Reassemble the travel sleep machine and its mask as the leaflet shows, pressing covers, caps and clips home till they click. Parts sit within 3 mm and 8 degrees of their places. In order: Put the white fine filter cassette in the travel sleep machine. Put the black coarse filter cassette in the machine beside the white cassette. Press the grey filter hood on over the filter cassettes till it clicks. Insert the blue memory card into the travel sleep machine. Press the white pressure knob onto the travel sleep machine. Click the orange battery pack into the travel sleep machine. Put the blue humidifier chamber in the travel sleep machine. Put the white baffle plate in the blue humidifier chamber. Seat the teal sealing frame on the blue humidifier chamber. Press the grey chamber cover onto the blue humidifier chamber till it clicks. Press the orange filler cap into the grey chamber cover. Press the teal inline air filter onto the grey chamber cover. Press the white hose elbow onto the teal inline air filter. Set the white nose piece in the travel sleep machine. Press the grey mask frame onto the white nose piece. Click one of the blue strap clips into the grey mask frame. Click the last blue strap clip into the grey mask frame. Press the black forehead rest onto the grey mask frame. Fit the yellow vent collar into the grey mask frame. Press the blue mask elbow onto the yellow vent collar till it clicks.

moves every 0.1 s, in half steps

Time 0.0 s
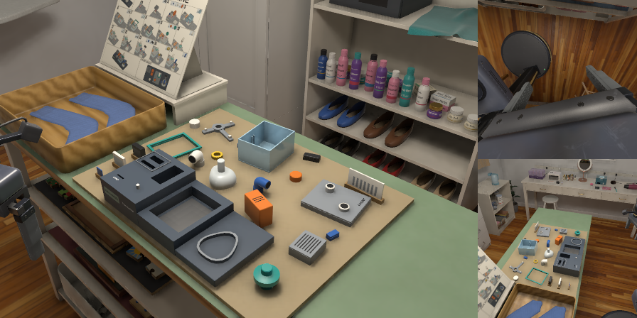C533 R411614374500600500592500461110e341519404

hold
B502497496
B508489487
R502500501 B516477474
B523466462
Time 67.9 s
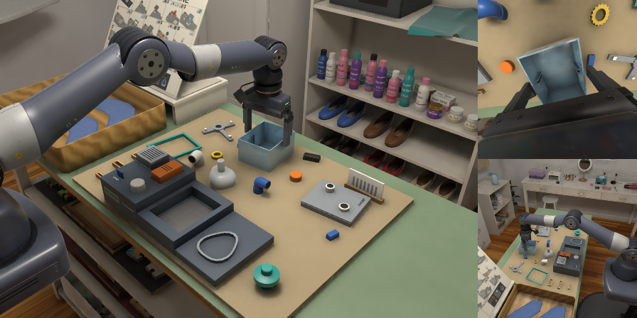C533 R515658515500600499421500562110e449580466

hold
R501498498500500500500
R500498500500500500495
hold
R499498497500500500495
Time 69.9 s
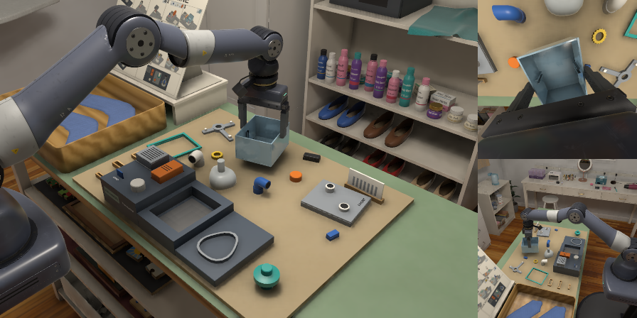C533 R511648509500600500409500541099e445566461

R459414446500430500500
R460426444500428500500
R460448444499430502500
R460470444499428502500
R460486444500428500500
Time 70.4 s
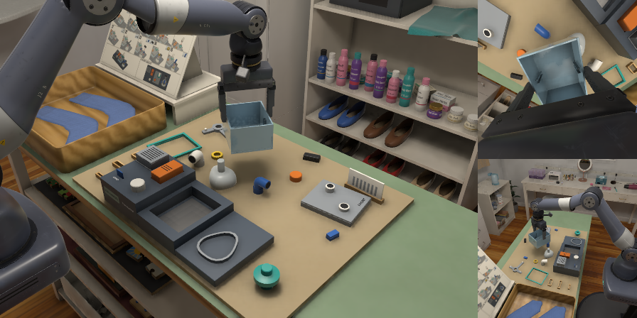C533 R500632495500600500403500476099e434544450

R458496444498428499500
R458498444498428499500
R460498444499428502500
R460498444499428502500
R459498446500430500500
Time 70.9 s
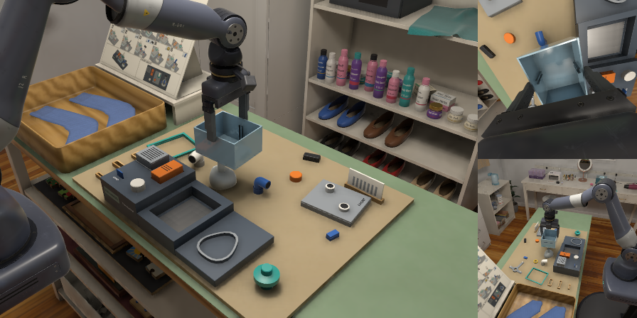C533 R489632480500600500440500420099e425533441

R459496446500430500500
R460496444500428500500
R460498444500428500500
R460498444500428500500
R460498444500428500500
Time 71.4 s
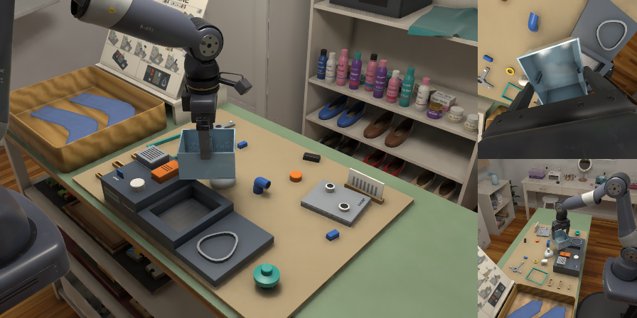C533 R479632467500600500497500400099e416526432

R460498444497430501500
R461500447498430499500
R462510449500432500500
R467524455500442500500
R479546470499460502500
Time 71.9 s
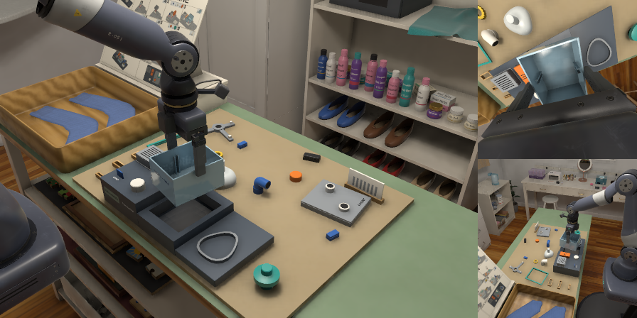C533 R468634451500600500562500422099e408521426

R489558484499478502500
R496548494498492499500
R499526497
R498510499500500500500
hold
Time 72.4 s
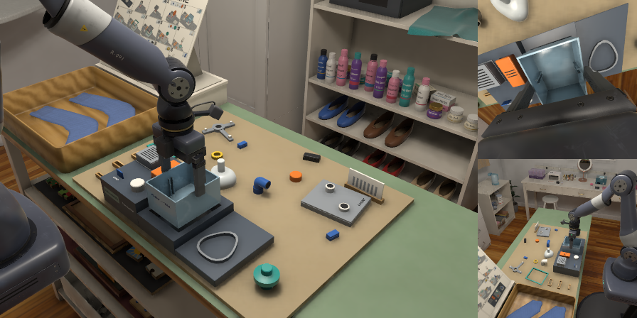C533 R466645449500600499570500428099e413524428

hold
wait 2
R499502497
R499504497
R498506499
R500510500
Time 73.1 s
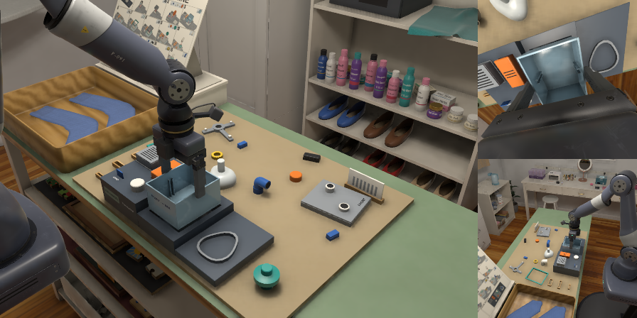C533 R466646449500600499570500428099e414524428

R500512500
R501510498
R498506499
hold
R500498500
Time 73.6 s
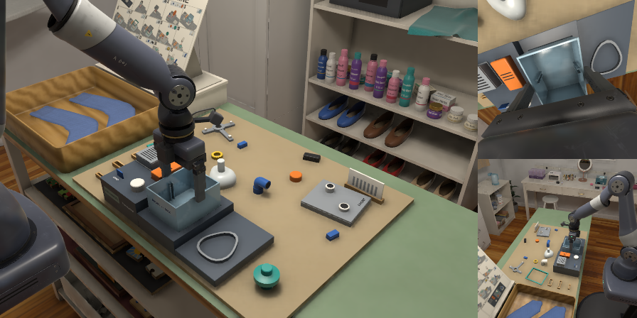C533 R466648449500600499570500428099e416525429

hold
hold
hold
R499510497
R499522497
R498528499
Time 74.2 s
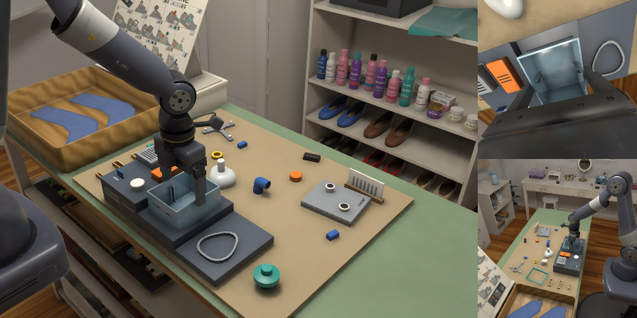C533 R466651449500600499570500428099e418526429

R500524500
R498514499
hold
hold
R498504499501500498511
hold
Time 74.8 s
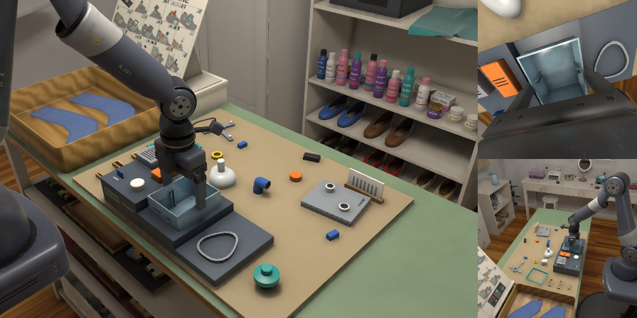C533 R466654449500600500570500428103e420527430

R501502498500500500500
R501498498
hold
hold
R500482500
R500466500
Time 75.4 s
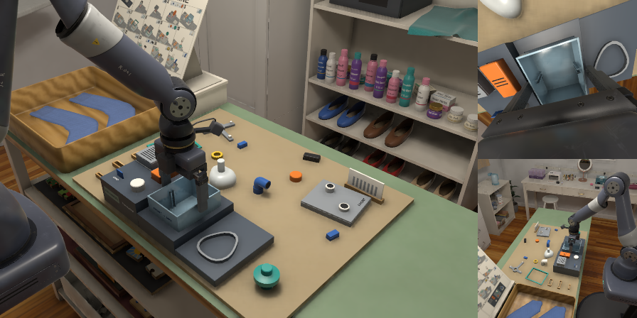C533 R466653449500600499570500428110e419527430

R498460499
R498464499
R500478500
hold
hold
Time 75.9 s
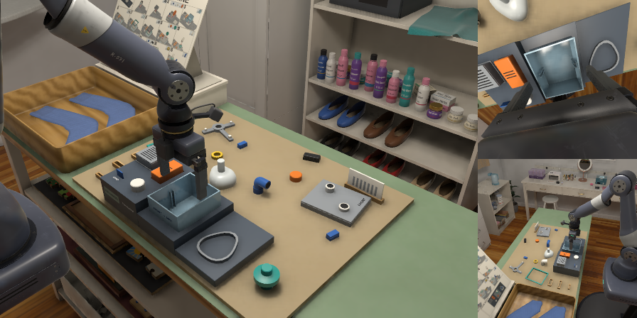C533 R466646449500600500570500428110e414524428

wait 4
R501500498
hold
R500500500
hold
hold
B500494500
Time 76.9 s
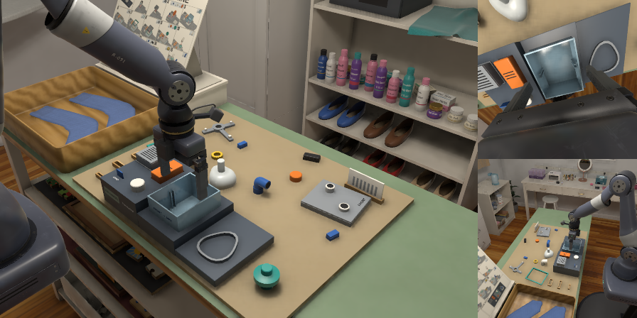C533 R467646449500600500570500428110e414524428

B500483499
B501470499
B501459498
B501450498
B501444497
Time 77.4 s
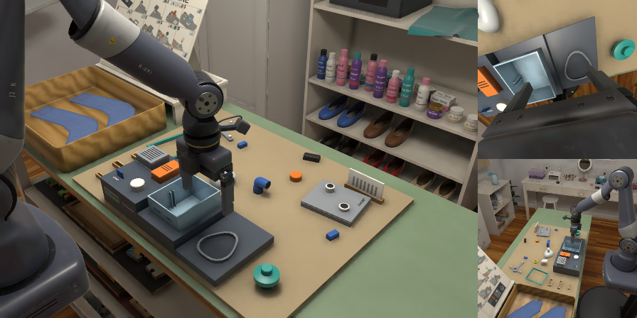C533 R482646435500600499569500428110e427524416

B502439497
B502436497
B502436497
B501439497
B501444498
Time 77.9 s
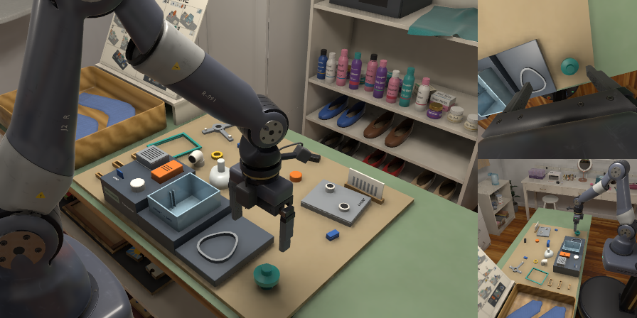C533 R507646410500600500568500427110e452524392

B501452498
B501461498
B501471499
B501482499
hold
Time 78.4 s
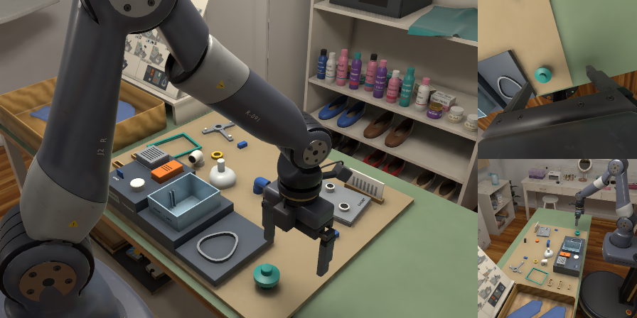C533 R520646397500600500568500427110e467524378

hold
R501498509500504500460 B500500500
R513500517500512500460
R530500542503526499460
R545500568503540497460
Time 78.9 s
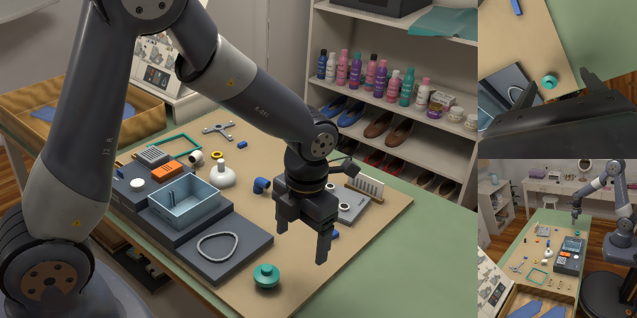C533 R524646405501600501557500418083e469526380

R556500584503550499460
R562500593503556499460
R563500595505558497460
R563498595505558497460
R565498596507560498464
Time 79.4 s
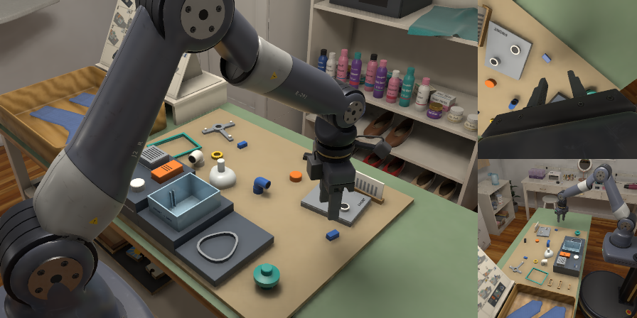C533 R541646430503600502507502400038e480536393

R563500595507558498500
R563500595507558498500
R563498595506558500500
R563500595506558500500
R564506593507558498500
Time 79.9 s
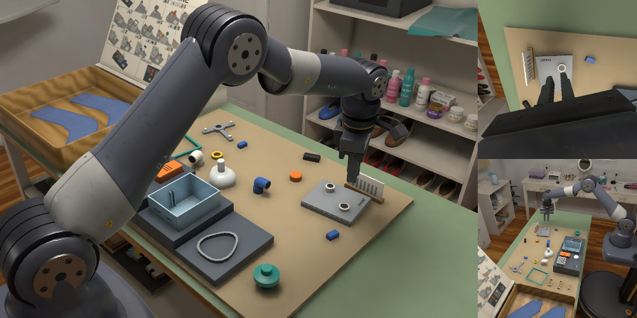C533 R559647456505600505454507411016e491553406

R559520587507554498500
R552534577506546500500
R535534552504532499500
R519522525503518499500
R508506509
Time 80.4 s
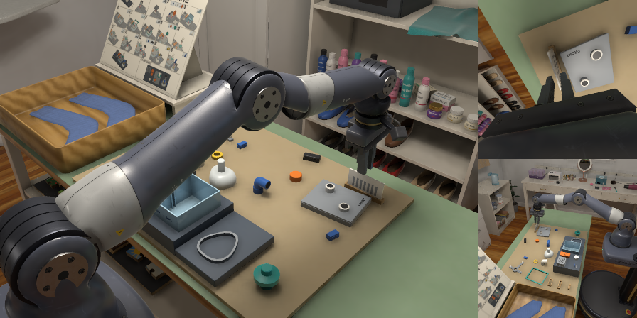C533 R569654471507600506429509430016e499577417

R502502501503502499500
hold
hold
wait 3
R501496498
hold
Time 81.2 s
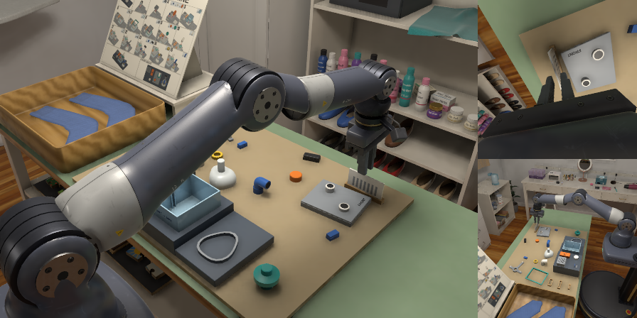C533 R569654471507599507428510431016e499577417

hold
hold
R499504496
R500514494
R502526494
R501534496
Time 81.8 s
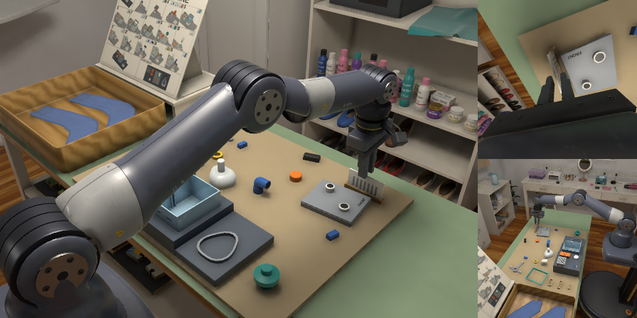C533 R570657470507599507429510431016e500579417

R499530497
R498520499
hold
hold
R499498497500500500495
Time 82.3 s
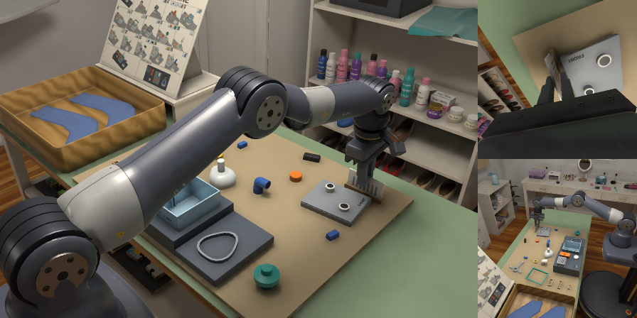C533 R570662470507599507429510431016e500581417

hold
R499498497500500500495
R499498497500500500497
hold
R498498499500500500497
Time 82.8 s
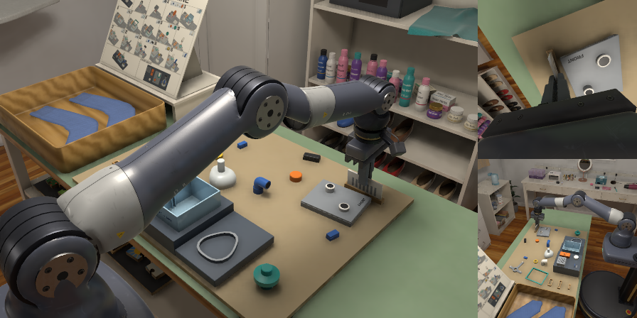C533 R570662470507600507429510431005e500581417

hold
hold
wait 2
R499494497500500500505
R499488497
R499482497
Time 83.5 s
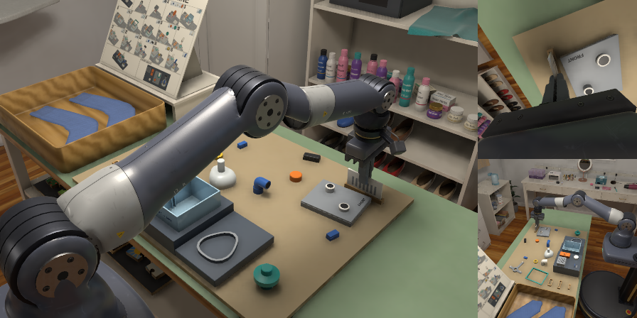C533 R570661470507600507429510431003e500580417

R499480497
R491478497
R477472494
R445450488
R415428482497500501500
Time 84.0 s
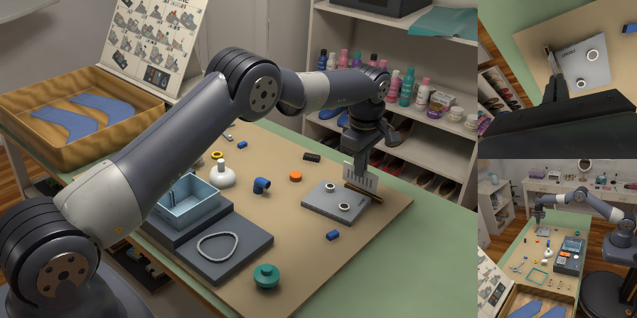C533 R566656470507600507429510431003e496569415

R392414476497500503500
R384418474
R382434475497500503500
R380454474496500505500
R382478475496500505500
